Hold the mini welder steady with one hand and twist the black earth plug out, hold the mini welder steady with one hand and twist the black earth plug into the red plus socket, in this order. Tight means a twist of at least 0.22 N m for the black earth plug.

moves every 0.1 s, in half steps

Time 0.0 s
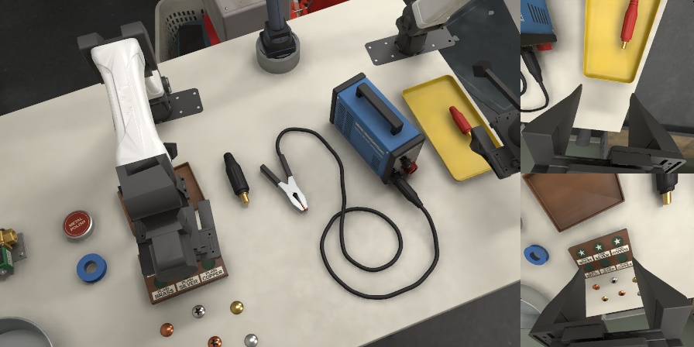C562 R449717338500600503596499528075 L591719380499600501596500528075

L500500500500500500495
L492486502495496497500
L480462506485492493493
L466436509476486489500
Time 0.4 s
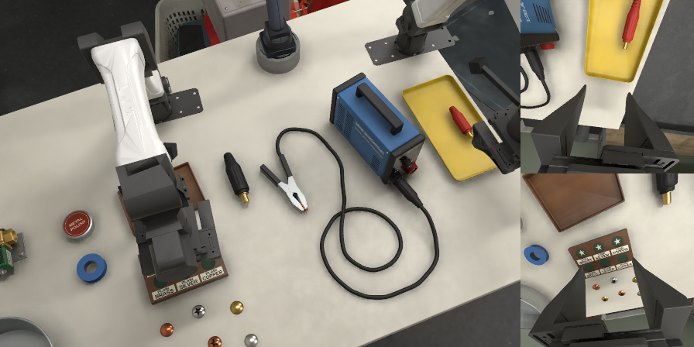C562 R449717338500600503596499528075 L590715380502600497595500531063

L453416510469482485496
L440418512468480484500
L427434517469480485500
L415458521473482487500
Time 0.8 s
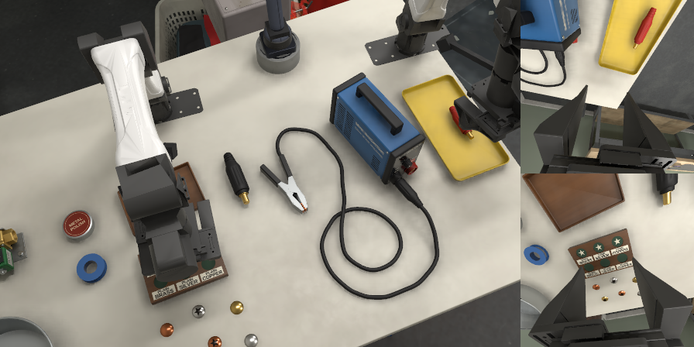C562 R449717338500600503596499528075 L578702382512597479591498542059

L407478523476484489496
L404490524476486489500
L399494528476486489500
L394496532476486489500
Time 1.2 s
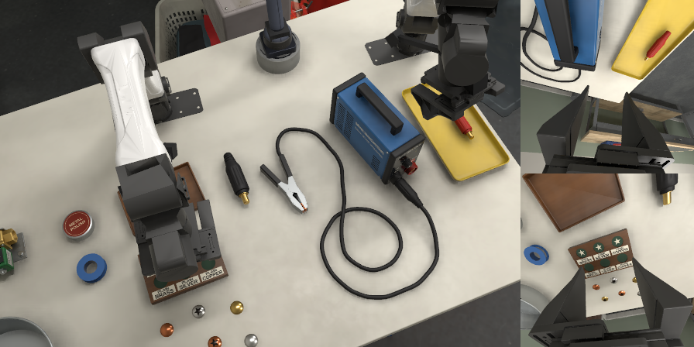C562 R449717338500600503596499528075 L561700386520592468587499549055

L395496535479486489500
L408500529482488491500
L426502524487490491497
L450502518490494494500
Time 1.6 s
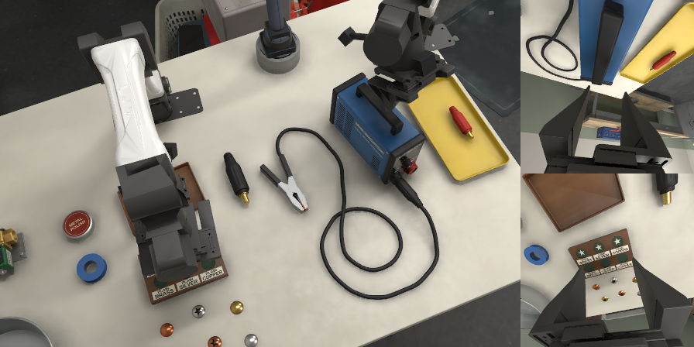C562 R449717338500600503596499528075 L545700391527588460583500555052

L475504513
hold
L498502503
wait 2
L502504501
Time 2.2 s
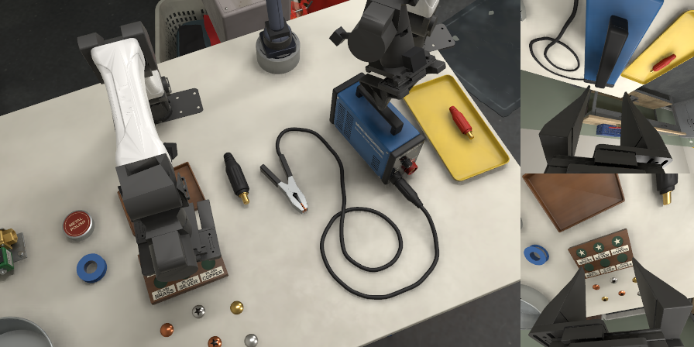C562 R449717338500600503596499528075 L543700391528587459583500556052

L499520494504504500500
L494538487508508503495
L495552485508508505500
L501556484505506503495
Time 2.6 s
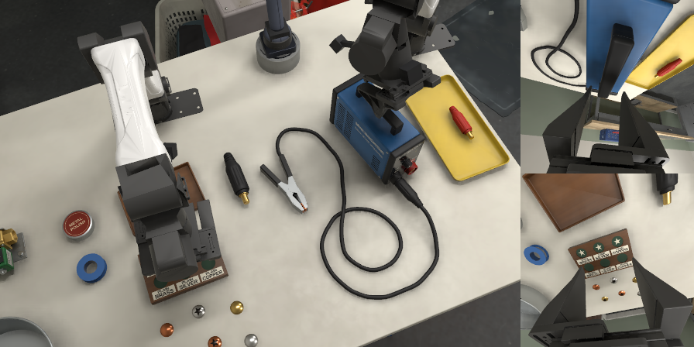C562 R449717338500600503596499528075 L543706390524589461585500553045

L506550487
L505540489502502501460
L503526495502500501460
L501514498500500500476
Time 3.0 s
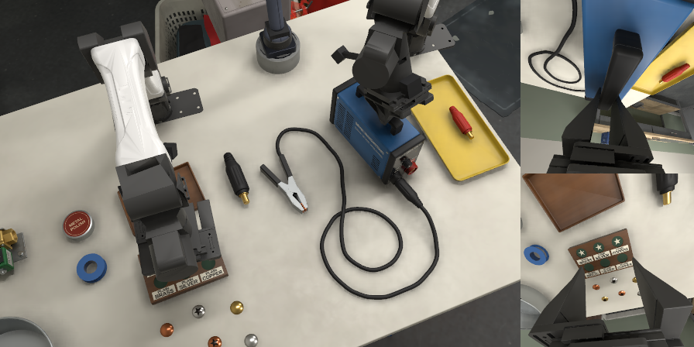C562 R449717338500600503596499528075 L543711388523589460586501552020

L503512499
L505506496500500500500
L505476482490498501500
L502442468479498503500
L500412462473502504500
L495388459470508507500
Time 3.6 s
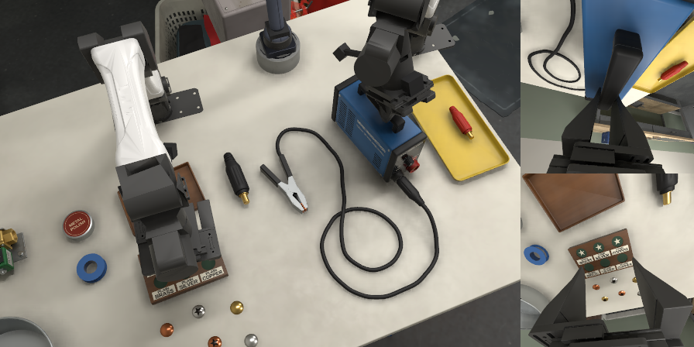C562 R449717338500600503596499528075 L544709388524589460586500551020

L484386461466522509500
L474400467463536510500
L471414482465552511500
L467418493464566508500
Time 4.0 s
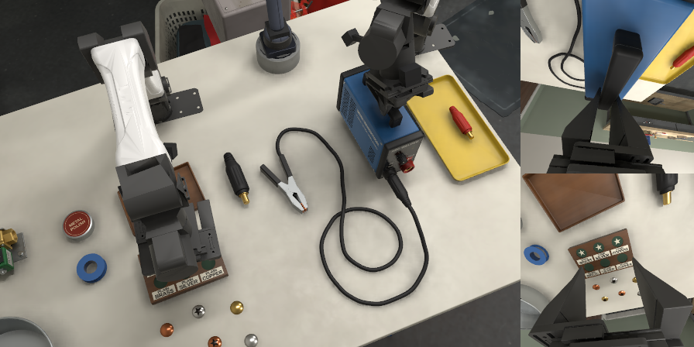C562 R449717338500600503596499528075 L542703388513587453595502530020

L460422500464578508500
L457428501466582509500
L456430498465582511500
L456430495464582512500
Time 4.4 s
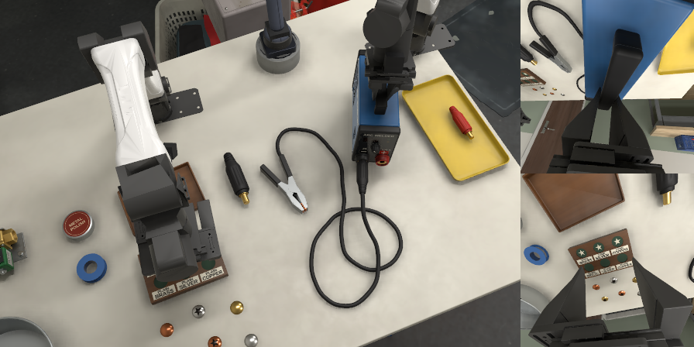C562 R449717338500600503596499528075 L538702394490587452598502483020

L453428496463582514500
R504500505499498497493 L450428496461584516500
R524500530499484487500 L451430502463584517500
R547502561499470476491 L448432507466584516500
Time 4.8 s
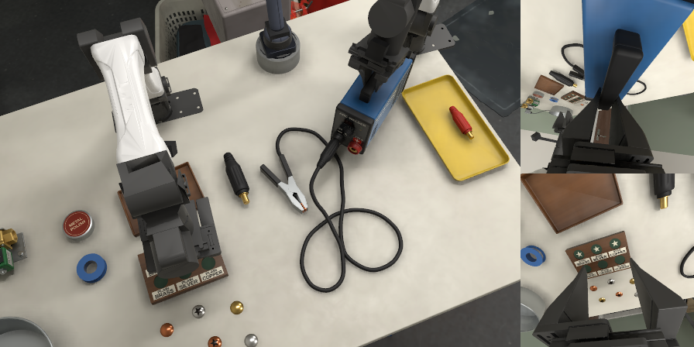C562 R451718341504600503594496533062 L534702401468587462579502438020

R569504592497454465500 L450432508468582517500
R582508612495446456493 L450436511470584517500
R585514616494440454500 L451448516472584518500
R583520615495438452493 L449462520474584519500
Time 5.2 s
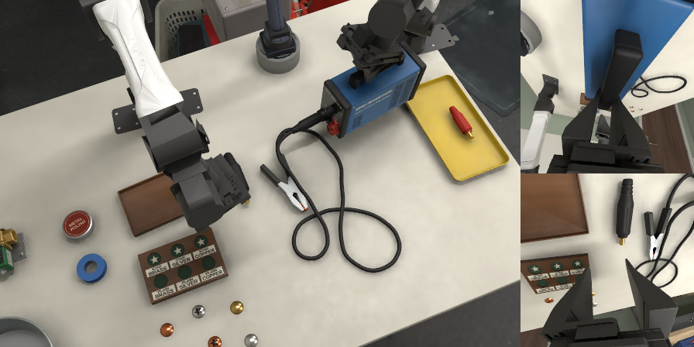C562 R465719359528596505575475561048 L531702407454587480542501409020

R583522615495438452500 L453472515477572521500
R581522618496438450493 L454480509480560520500
R584520621496436450500 L459488497482540521500
R583518619499436450500 L463494491482522521500
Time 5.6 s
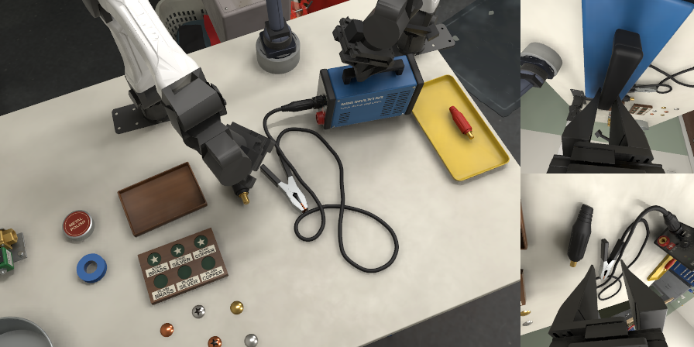C562 R480723379551584518538459583041 L529707410449586492514500401020

R581518621501434451500 L475506494490510515500
R574516621502436452500 L491520506500504504500
R561512608503446459500 L509536523512504493500
R545506589504456467500 L523550534521500485500
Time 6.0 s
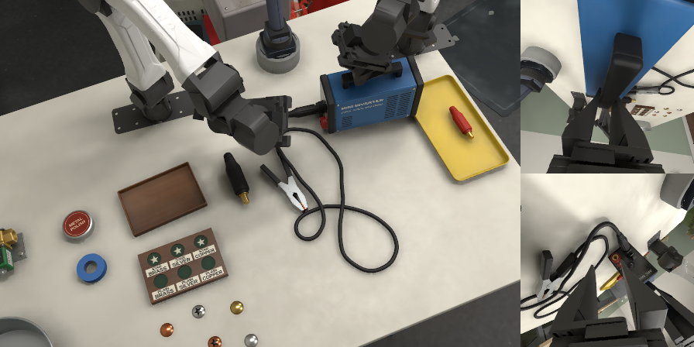C562 R493726398562568539495454589041 L528710411449586492513499401020

R527502558503472481500 L526554538522500484500
hold
L526552533522500484500
hold
R500500504 L521544530521502485500
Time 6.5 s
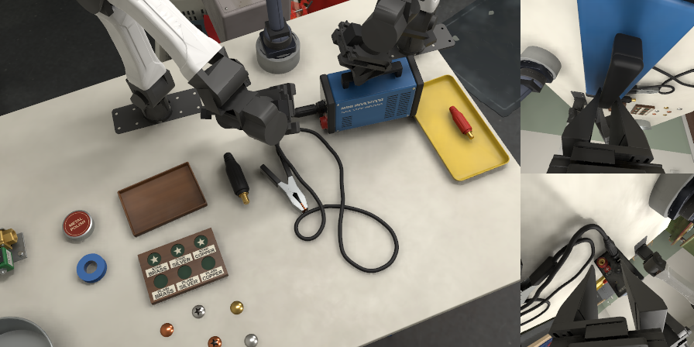C562 R495726403562565545485453587041 L529710411449586492513499401020

R502502508501498498500 L496496502502502501500
R503502509503498499500 L472444477484504518500
L469414471477506525500
R503496507 L462396473475508532500
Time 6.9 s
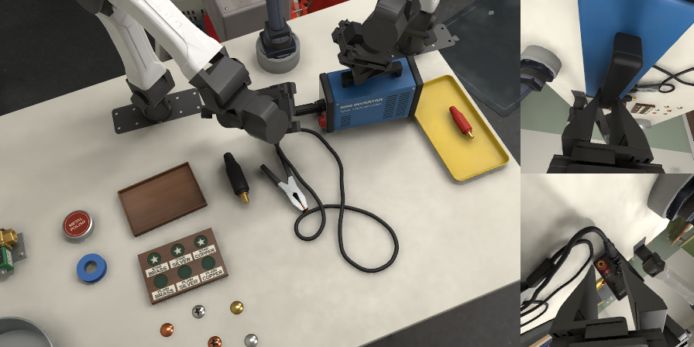C562 R495726404561564546485453587041 L528708410448585491513498401020

R502494508 L451396480475508536500
R501494510498498499500 L437412488475508536500
R499494509 L433434493
R499494509 L429450495480508528500
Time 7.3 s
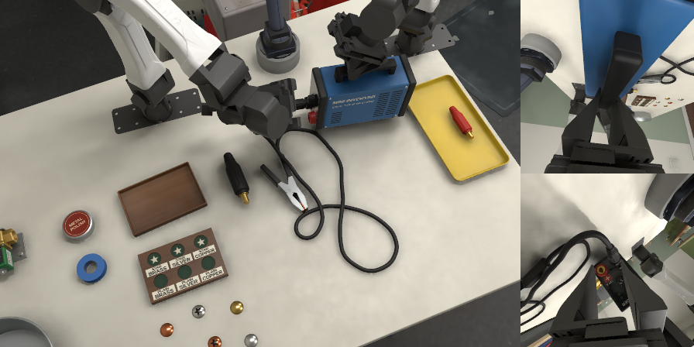C562 R495725405561564546484453587041 L525704410444582489513496401020

R499494509 L436466492
R499494509 L450476489484508525500
R499496509500498500500 L470492495489506517500
R498498506 L488508504497504508500
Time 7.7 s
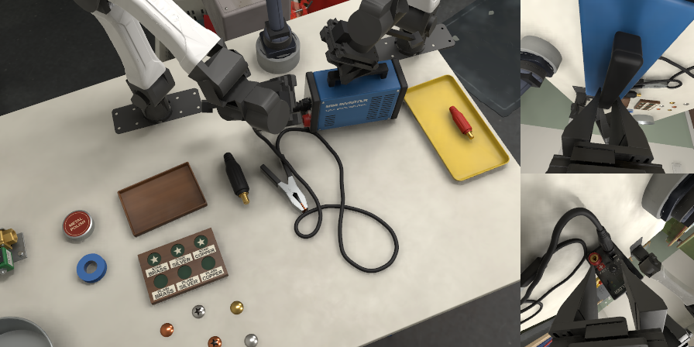C562 R495724407561564546483453587041 L521710412444582490513497401020

R497498505 L510530518508502495500
R498498503 L527556532518500483500
L529560536520500480500
hold
hold
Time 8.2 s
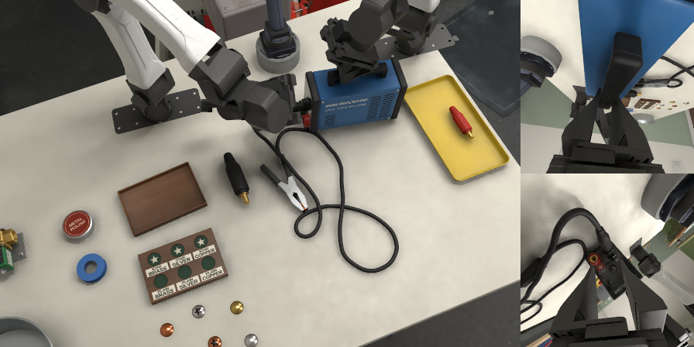C562 R495724407561564547483453587041 L521710413444582490512497401020

R501514510503500499500 L533554526
R503530518504498500500 L533550523523498479500
R504544524507498500500
R506550528509498501500
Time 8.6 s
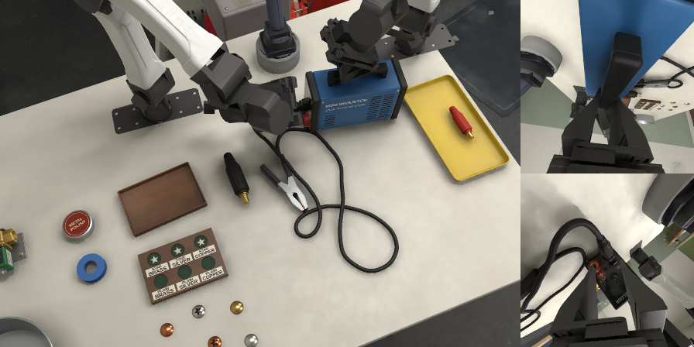C562 R496728409561563548482452586041 L522710412444582491513498401020

R514550530513498501500 L532550525520498480500
R523544531515498503500
R523534527515498503500
R519524522511500502460
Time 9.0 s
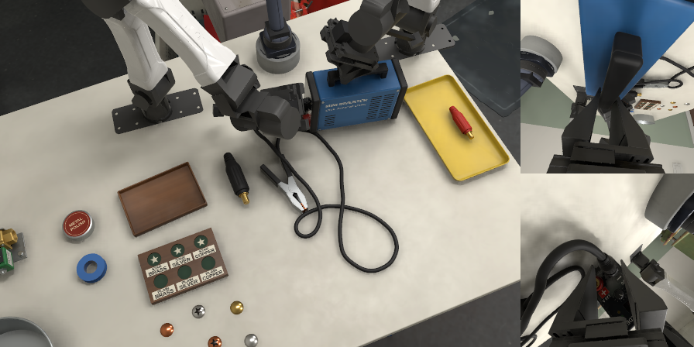C562 R500736414560559554482445581041 L522710412444582491513498401020

R510516514508500503500
hold
hold
R501506503497500501500
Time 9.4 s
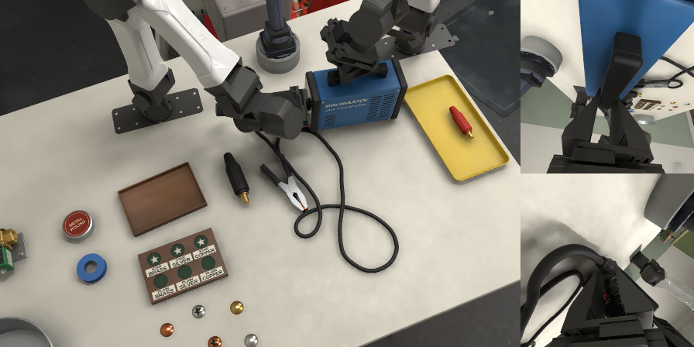C562 R500736415560558555482443580021 L522710412444582491513498401020

R503504499475500494500
R504502498450502489500
R506502494425502483500
R504502493410502481500
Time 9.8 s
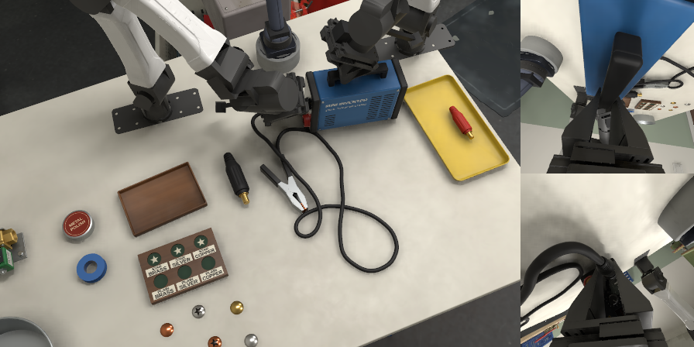C562 R501736415563566541480463591021 L522710412444582492512498401020

R505502492407502478500
R505502492405502477500
R504500491407504478500
R503500488407504478500
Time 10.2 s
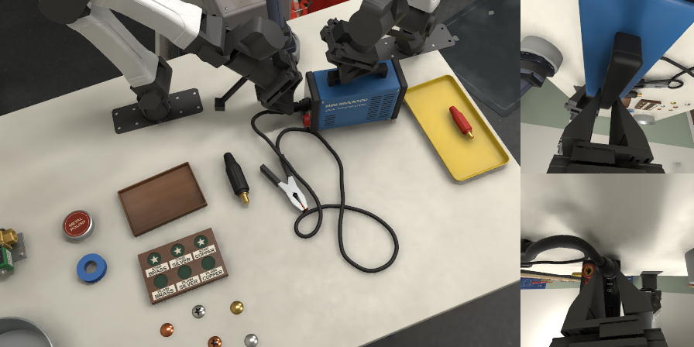C562 R501736414572569497480526595021 L522710412444582492512498401020

R501504487406504480500
R500508488409502482500
R499508490429504485500
R501506491452504490520
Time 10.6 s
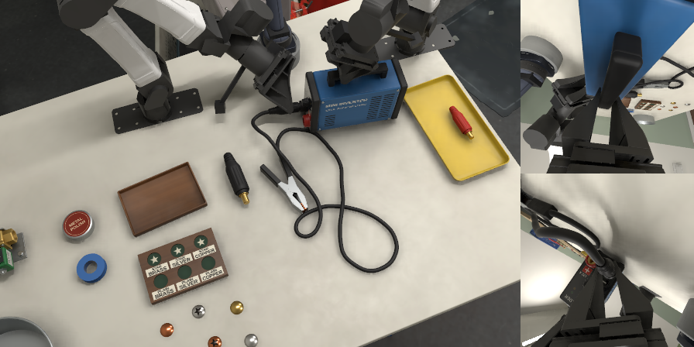C562 R501736413578552466485569571021 L522710412444582492513498401020

R501506491474504493500
hold
hold
R502498501504500498500
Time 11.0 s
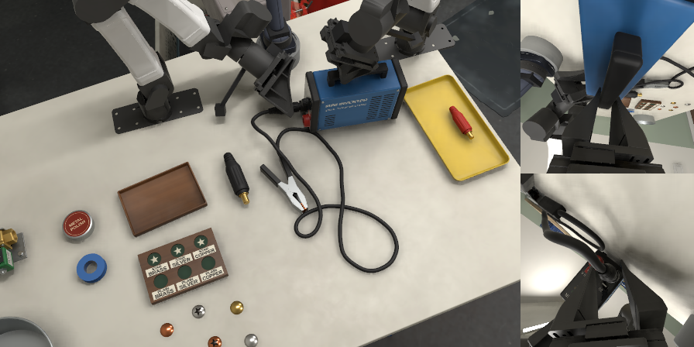C562 R501737412578548460488575566041 L522710412444582492512498401020

R505494503527498503500
R508488505553498506500
R508484505577500509500
R503490507590500515500
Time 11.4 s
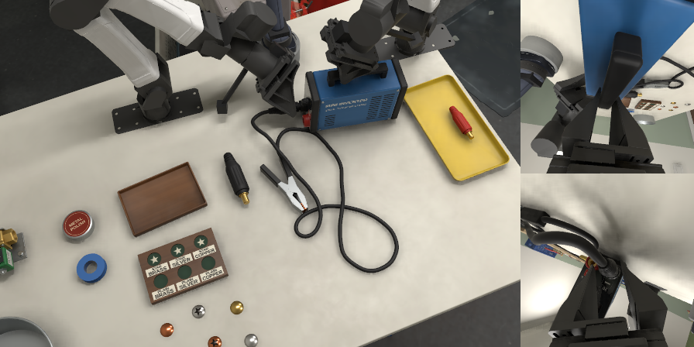C562 R502736413577560479484550585041 L522710412444582492512498401020

R497500505596498521500
R492508505596498524500
R494506506599498523500
R497502505597500522500
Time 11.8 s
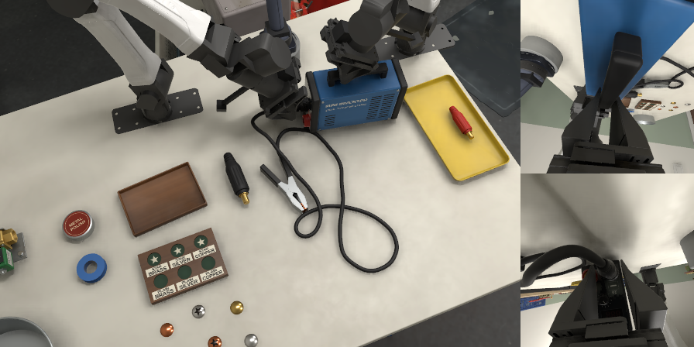C562 R501737414567571520479492598041 L522710412444582492512498401020

R498496503584500518500
R497494501567500514500
R498494499542500508500
hold
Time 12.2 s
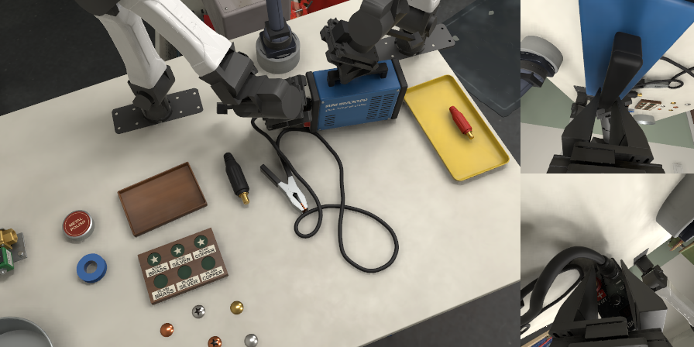C562 R501736414562564545481457588041 L522710412444582492512498401020

hold
hold
R500500500502500501460
hold
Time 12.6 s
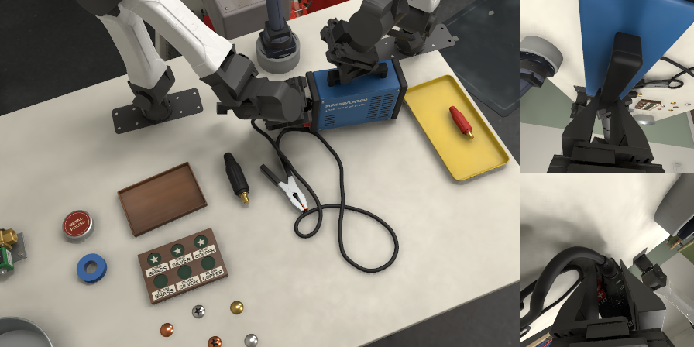C562 R501736414562564546481456588028 L522710412444582492512498401020

hold
R501500498502502501500
R501500498497502501500
R498500499479500496500
R495500497454500490500
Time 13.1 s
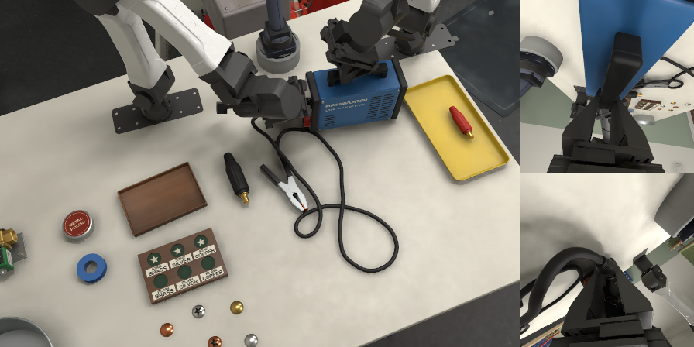C562 R501736415563565542480461590021 L522710412444582492512498401020

R494500494433502483500
R495500492424502482500
R495500490421502483500
R495500490418504483500
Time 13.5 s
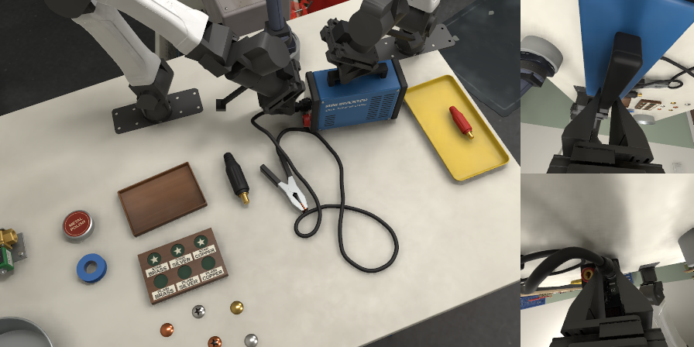C562 R501736414570570511479506598021 L522710412444582492512498401020

R495500490416504482500
R495502490415504484500
R495506490414504485500
R493508488416504487500
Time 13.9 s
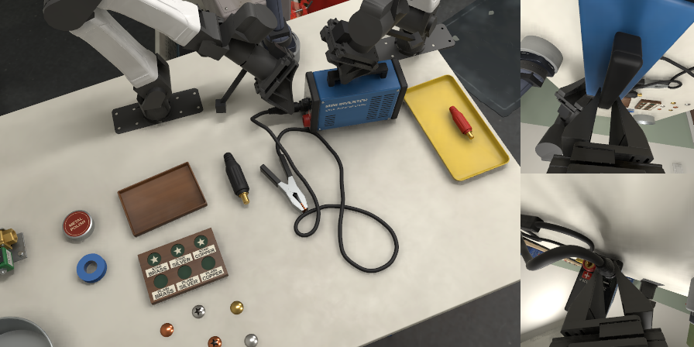C562 R501736414577560477483554583021 L522710412444582492512498401020

R492508490433504490500
R492506490455504492520
R492506490476504497500
hold
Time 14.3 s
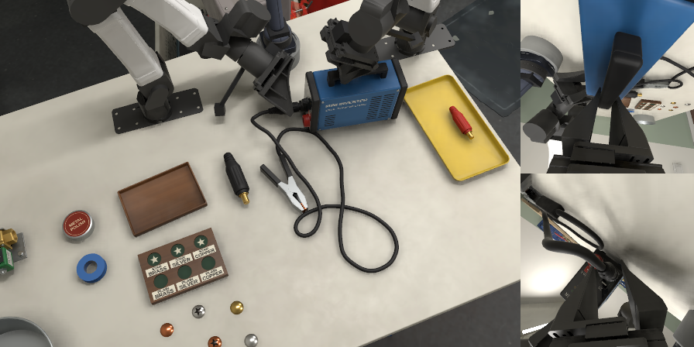C562 R500737412579549462487574566041 L522710412444582492512498401020

hold
R500500500503500499500
R504494500529500502500
R508490505559500507500
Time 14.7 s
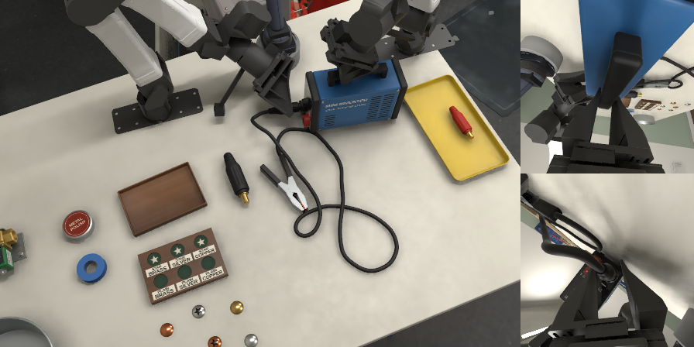C562 R500737412578553466485568572041 L522710412444582492512498401020

R508486505588500511500
R505490508599498516500
R494500506592498519500
R492506505575498520500
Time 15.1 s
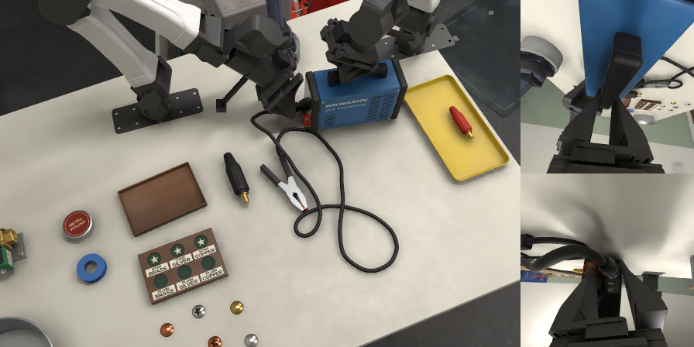C562 R501736414572569501480519596041 L522710412444582492512498401020

R494504501548500514500
hold
hold
hold
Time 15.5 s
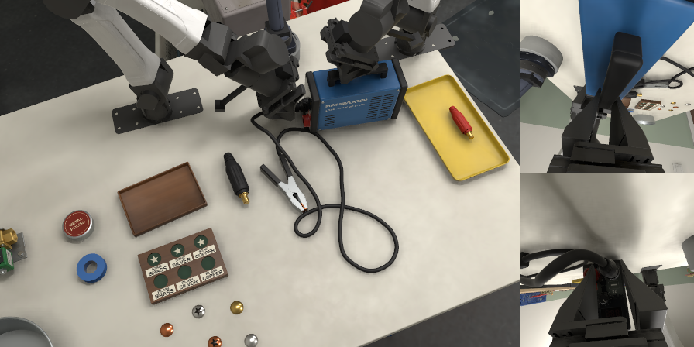C562 R501737414569571512480504598041 L522710412444582492512498401020

R500500500502500501460
hold
hold
hold
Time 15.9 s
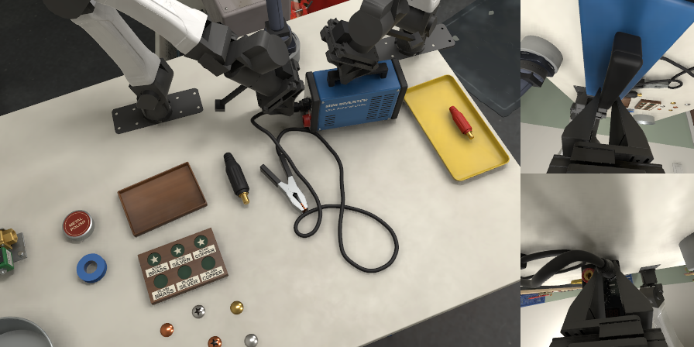C562 R501737414569571513479503598021 L522710412444582492513498401020

R487506494490502505500
R464518493472500513500
R442532487457502520500
R422546476448502526500
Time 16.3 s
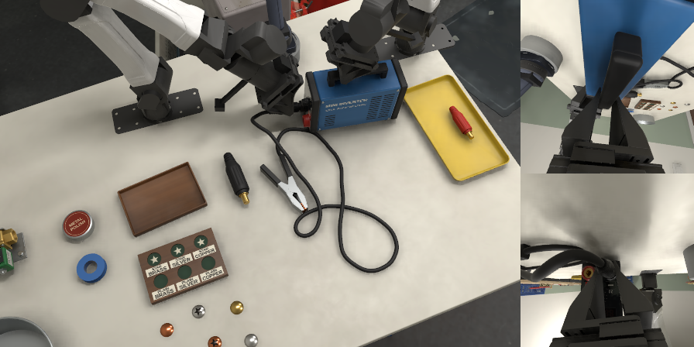C562 R500737414570571503479517596021 L522710412444582491513498401020

R414552471443504530500
R418554469438504529500
R423552465435504527500
R425550461433504526500
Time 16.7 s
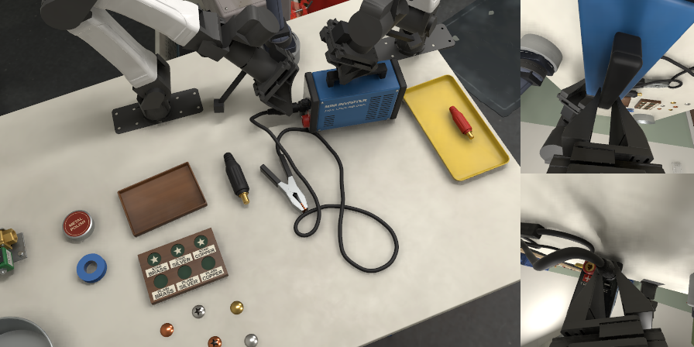C562 R500737413574565483481545587021 L521710412443582492513499401020

R429546459432506525500
R433540457431506522500
R437534455429508518500
R439528454428508516500
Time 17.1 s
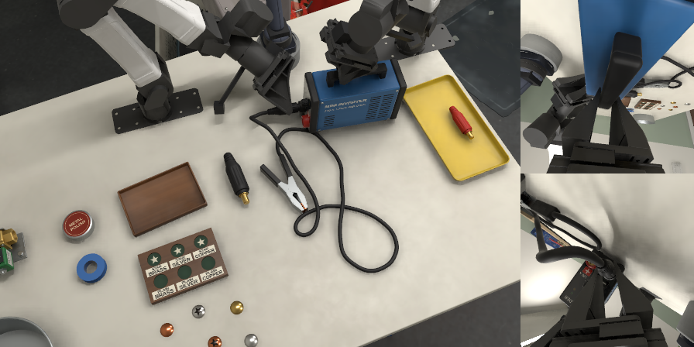C562 R500737413577553465484570570021 L521710412443582492513499401020

R442526453437510517500
hold
R441526455467512522500
hold
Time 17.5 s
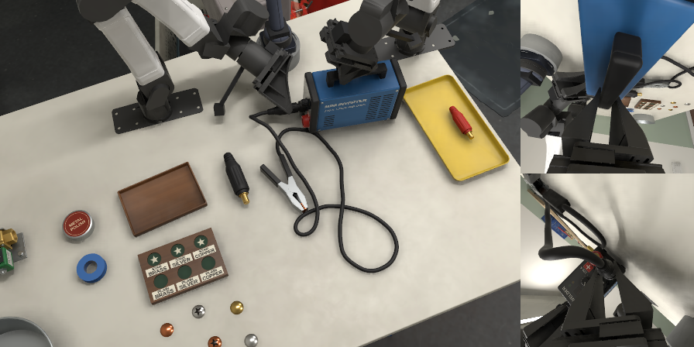C562 R500736413579545459486579560021 L521710412443582491513499401020

R442526453
hold
R463516472485510516500
R500496500504504505500
R516486512520500499500
R515486517529498499500
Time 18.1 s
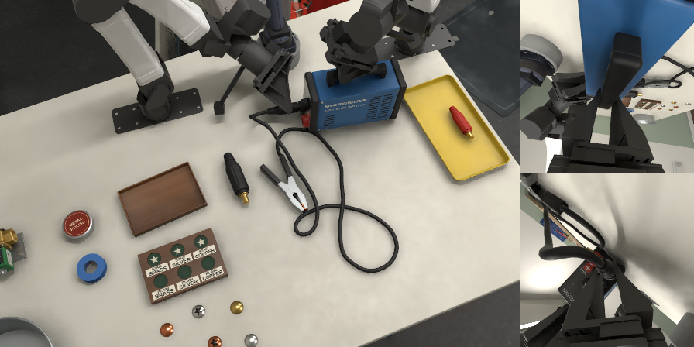C562 R500736413578548461486575564021 L521710412443582492512499401020

R510488514528498501500
R506492506516502501500
R502494501507502500520
R502494501
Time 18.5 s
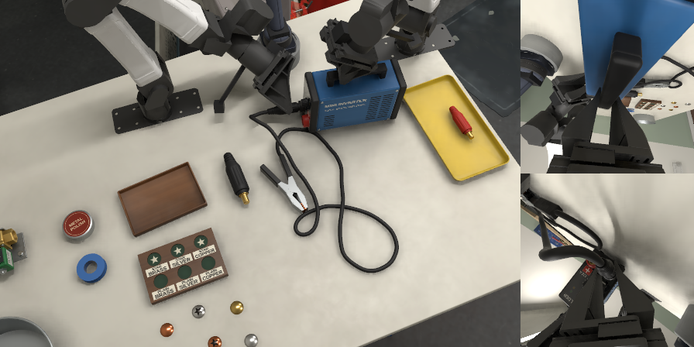C562 R500736413577553464484570570034 L521710412443582492513499401020

hold
hold
hold
hold
R503496502524500503500
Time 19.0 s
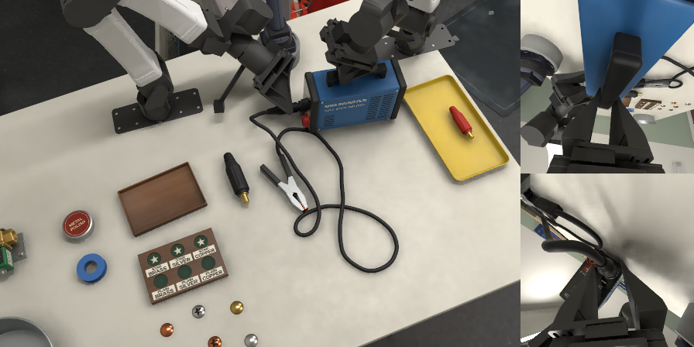C562 R500736413577553464485570570041 L521710412443582492513499401020

R504496505548502507500
R502494504569502511500
R500498504578500515500
R493504503585500519500
